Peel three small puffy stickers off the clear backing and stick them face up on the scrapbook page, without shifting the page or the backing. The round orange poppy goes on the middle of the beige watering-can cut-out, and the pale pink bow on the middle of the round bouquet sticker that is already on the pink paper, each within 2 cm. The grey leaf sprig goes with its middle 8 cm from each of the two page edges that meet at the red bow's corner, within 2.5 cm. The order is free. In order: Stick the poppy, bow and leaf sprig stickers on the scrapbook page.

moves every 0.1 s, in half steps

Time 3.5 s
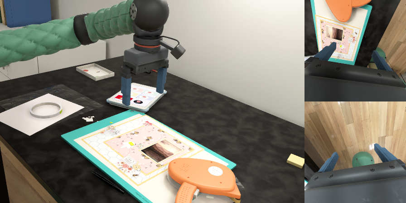C526 R427608282500600500430500429110e307567244 L505583430500600500430500429110e445564535

R498498501 L496496502500500500460
L493498505500494500460
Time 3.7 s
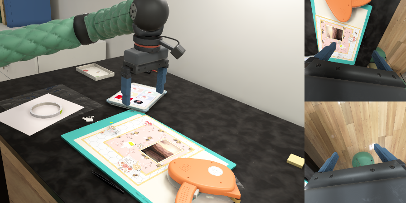C526 R427608283500600500430500429110e307567244 L505583430500600500430500429110e445565535

L488502513500486500460
R496496500 L479510528500476500460
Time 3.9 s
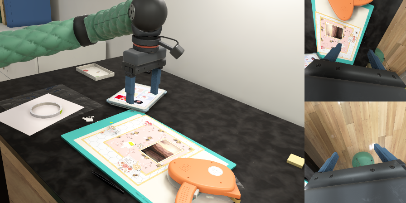C526 R427608283500600500430500429110e307567245 L504584432500600500435500424070e444566536

L472518542500468500460
L465526551500462500460
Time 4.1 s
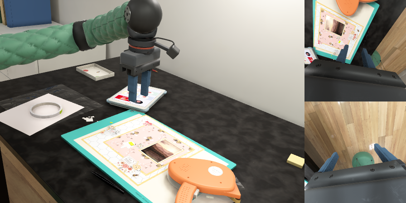C526 R427608283500600500430500429110e307567244 L501586437500600500445500417031e442572539

L461532559500462500477
R498498501 L459540562500462500500
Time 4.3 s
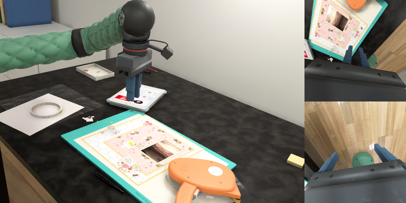C526 R427608283500600500430500429110e307567244 L497590443500600500457500410018e439580544

L460544560500462500500e466568538
L460546560500462500500e458560541
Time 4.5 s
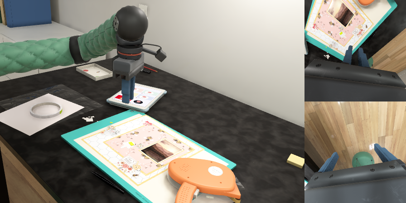C526 R427608283500600500430500429110e307567244 L493595449500600500471500404018e435589548

L460548560501462502500e453550543
L461548557501462502500e453542539
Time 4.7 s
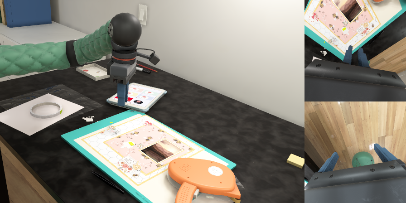C526 R427608283500600500430500429110e307567244 L489601455500600500484500401018e430595553

R497496499 L463548556500462500500e448532541
L463552556500462500500e442524543
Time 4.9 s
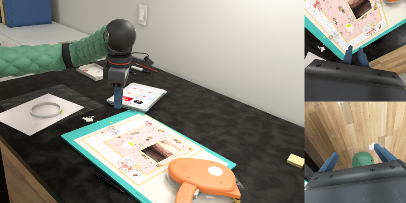C526 R427608283500600500430500429110e307567244 L486605460500600500495500400018e423600558

L463552556500462500500e438512545
L462554555500462500500e435502546
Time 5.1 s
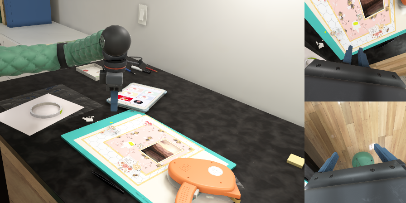C526 R427608283500600500430500429110e307567244 L481613467500600500512500401018e416602563

L464556554500462500500e431492548
R498496501 L467556550500462500500e433486542
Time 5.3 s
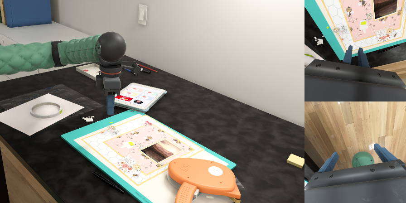C526 R427608282500600500430500429110e307567244 L477619473500600500526500403018e408602568

L467560552501462502500e431474543
L470558547500462500500e439466536
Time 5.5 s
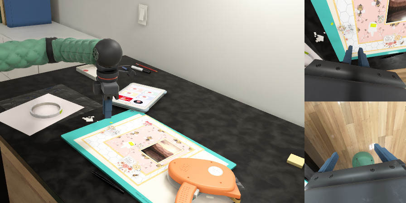C526 R427608283500600500430500429110e307567244 L474626478500600500539500408018e400600573

L470558543500462500500e442474532
L475552534500462500500e458494519
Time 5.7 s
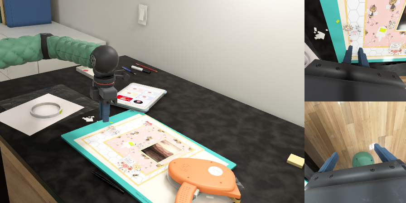C526 R427608283500600500430500429110e307567245 L471632482500600500551500414018e393597577

L483546527500462500500e472502511
L489536515500466500500e485506506
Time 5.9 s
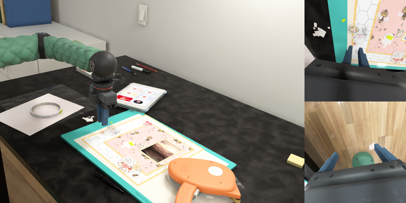C526 R427608283500600500430500429110e307567245 L470637485500600500563500422018e388598579

R497498499 L492522507500476500500
L496510502500486500500
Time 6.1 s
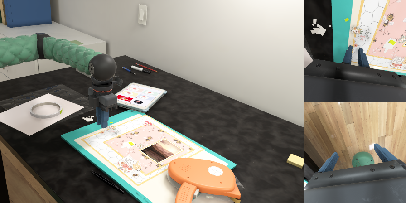C526 R427608282500600500430500429110e307567245 L470639485499600500569500427018e387598579

hold
L497496499
hold
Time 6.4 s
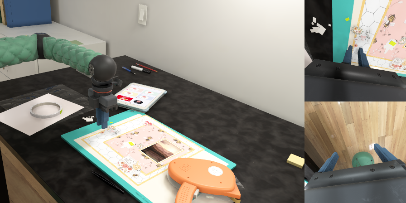C526 R427608282500600500430500429110e307567245 L470640485499600500570500428018e387598579

hold
R498496501 L498496501
hold
L496494502
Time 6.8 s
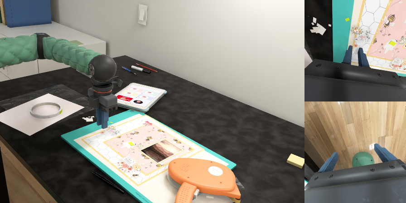C526 R427608282500600500430500429110e307567245 L470639485499600500570500428018e387598579

hold
L496494500
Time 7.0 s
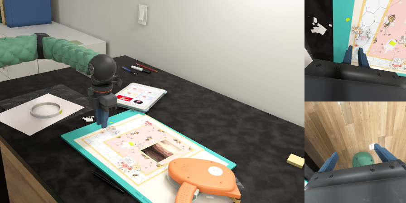C526 R427608282500600500430500429110e307567245 L469639485499600500570500428018e386598579

hold
hold
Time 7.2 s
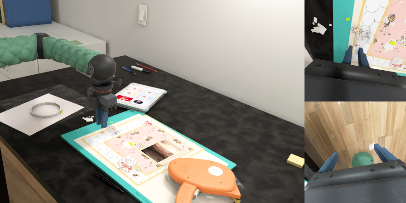C526 R427608282500600500430500429110e307567245 L469639485499600500570500428018e387598579

L500508500499498498500
L502518499
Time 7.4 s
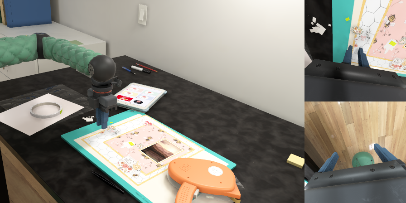C526 R427608282500600500430500429110e307567245 L470641485500600500570500429018e386598579

L502522499502498499500
L501520497502498499500
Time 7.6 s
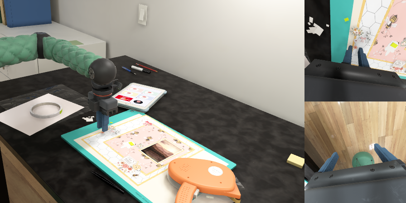C526 R427608283500600500430500429110e307567245 L470643485500600501570500429018e387597579

L499518498499498498500
L498510501
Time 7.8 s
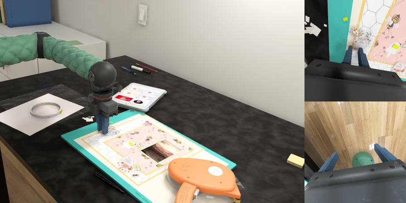C526 R427608282500600500430500429110e307567245 L470645485500600500571500430018e387597579

L498504501e506508498
L498502501e512504493
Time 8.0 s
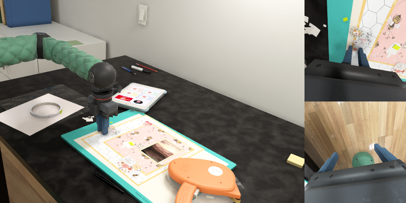C526 R427608283500600500430500429110e307567245 L470646485501600500571499430018e386598579

hold
L497498499
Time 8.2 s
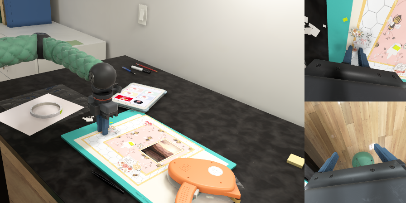C526 R427608282500600500430500429110e307567245 L470646485501600500571500430018e386598579

hold
hold
L498498501
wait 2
L498500501500500500494
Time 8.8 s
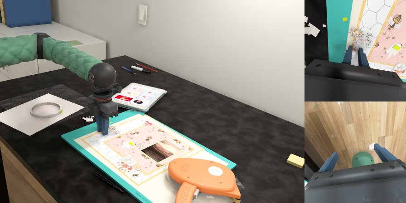C526 R427608282500600500430500429110e307567245 L470646485501600500571499430018e386598579

hold
hold
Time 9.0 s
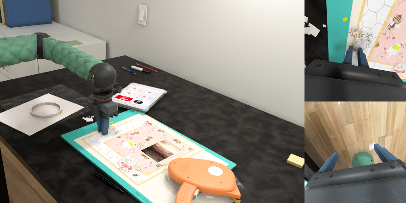C526 R427608282500600500430500429110e307567245 L470646485501600500571500430016e386598579

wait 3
L496496500
L496494500
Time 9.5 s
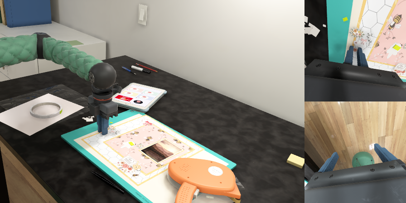C526 R427608283500600500430500429110e307567245 L470646485500600500571500430013e386598579

L498490501
L498488501
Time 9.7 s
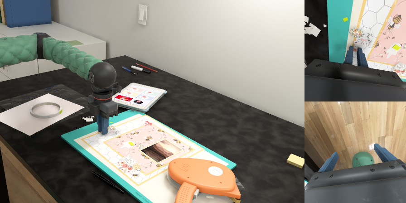C526 R427608283500600500430500429110e307567245 L470645485500600500571500430013e386598579

L497486499
L497486499
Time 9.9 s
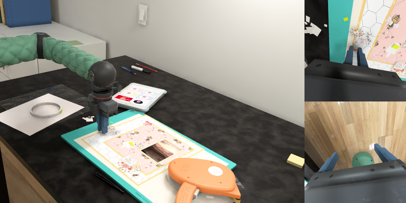C526 R427608283500600500430500429110e307567245 L470645485500600500571500430013e386598579

hold
L498494501
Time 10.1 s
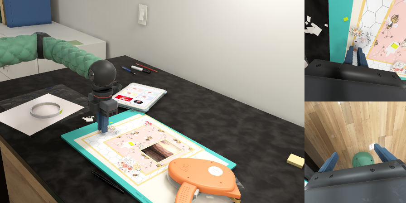C526 R427608282500600500430500429110e307567245 L470644485501600500571500430013e386598579

hold
hold
L500492496
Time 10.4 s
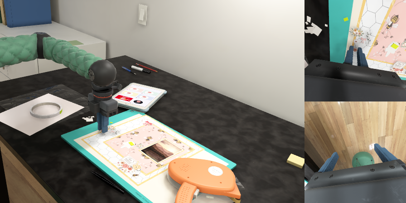C526 R427608283500600500430500429110e307567245 L470644485501600500571500430013e386598579

L504490490500502500500
L513488479500514500500
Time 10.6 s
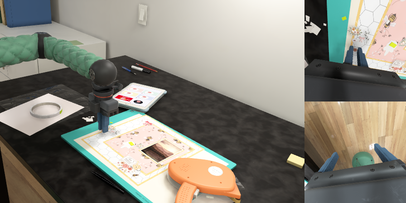C526 R427608282500600500430500429110e307567245 L471643483500600500570500429013e388597579

L521488468500530500500e553496476
L530488453500538500500
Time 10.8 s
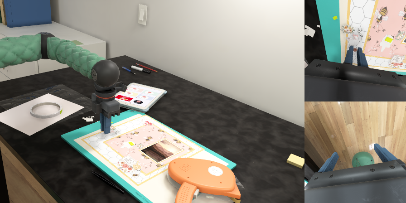C526 R427608282500600500430500429110e307567245 L474642479500600500560500420013e392597577

L538490445500538500500
L539490441500538500500
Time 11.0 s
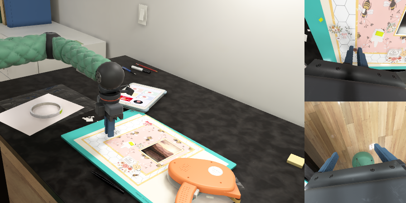C526 R427608283500600500430500429110e307567245 L479641474500600500549500413013e399595574

L540492440500538500500e580480457
L540494440499538498500e576486454
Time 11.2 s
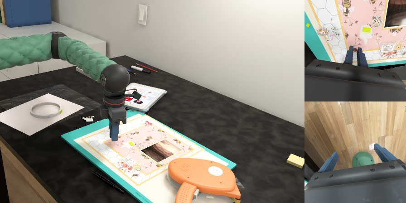C526 R427608282500600500430500429110e307567245 L483641467500600500536500407013e407593570

L540494440499538498500e574484453
L540494440499538498500e571478452
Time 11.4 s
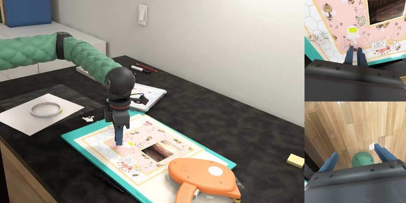C526 R427608282500600500430500429110e307567245 L488641461500600500523500403013e413592566

L540498440500538500500e570480450
L540498440500538500500
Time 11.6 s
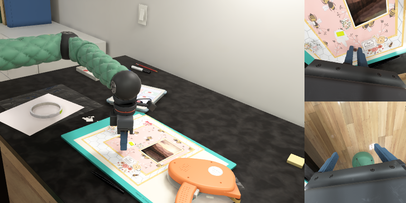C526 R427608282500600500430500429110e307567245 L492641455500600500509500400013e420590561

L539500443500538500500
L537500444499538498500
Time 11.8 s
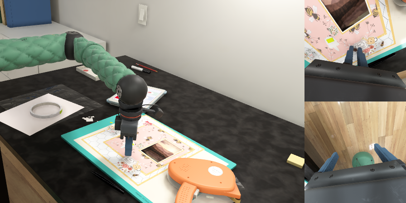C526 R427608282500600500430500429110e307567245 L497642449499600500495500400013e427588556

L533502450499536498500
L526504459499538498500
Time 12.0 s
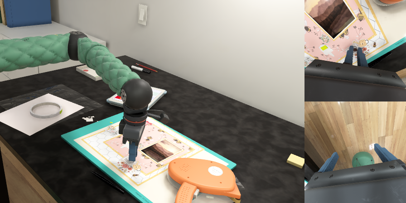C526 R427608282500600500430500429110e307567245 L501642443500600500482500402013e432586552

L520506470500536500500
L511506480500530500500
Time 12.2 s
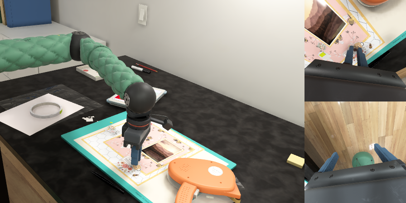C526 R427608282500600500430500429110e307567245 L503643441499600500469500405013e435585549

L504504490501520497500
L499502498501510497500
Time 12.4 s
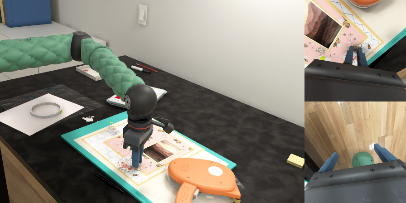C526 R427608282500600500430500429110e307567245 L503644440500600500463500407013e436585547

L497498499500504500500
hold
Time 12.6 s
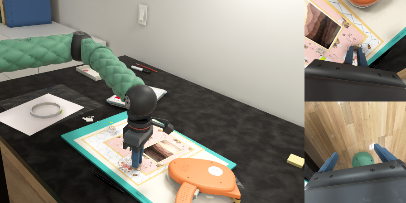C526 R427608282500600500430500429110e307567245 L503644440500600500462500407013e436585547

hold
L498500501
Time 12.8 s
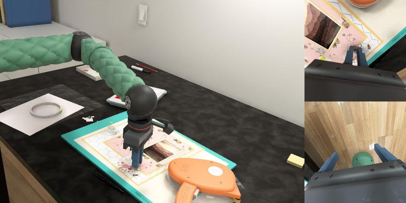C526 R427608282500600500430500429110e307567245 L503644440500600500462500407013e436585547

L498504501
L498506501
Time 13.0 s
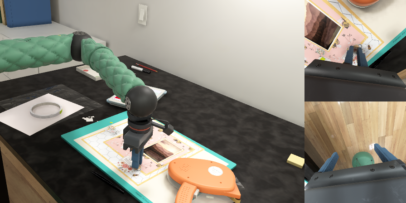C526 R427608282500600500430500429110e307567245 L503645440500600500462500407013e436585547

hold
L498498501
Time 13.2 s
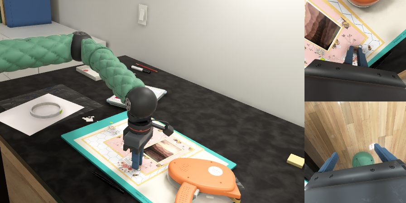C526 R427608283500600500430500429110e307567245 L503646440500600500462500407013e436585547

L498496501500500500504
hold
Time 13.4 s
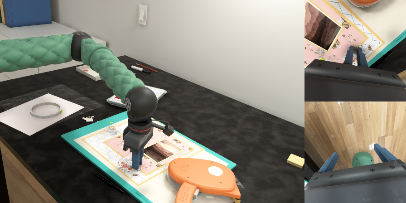C526 R427608283500600500430500429110e307567245 L503646440500600500462500407013e436585547

hold
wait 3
L497492499
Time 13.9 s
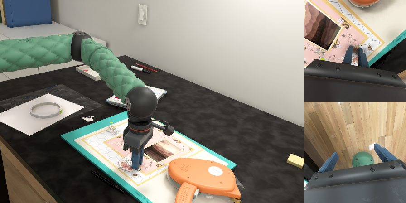C526 R427608283500600500430500429110e307567245 L503646440500600500462500407017e436585547

L497488499
hold
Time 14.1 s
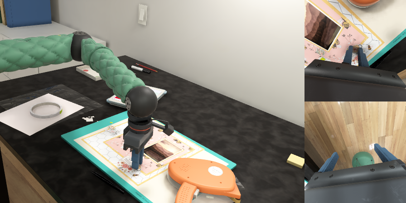C526 R427608283500600500430500429110e307567245 L503645440500600500462500407017e436585547

L496492500
L496496500500500500483
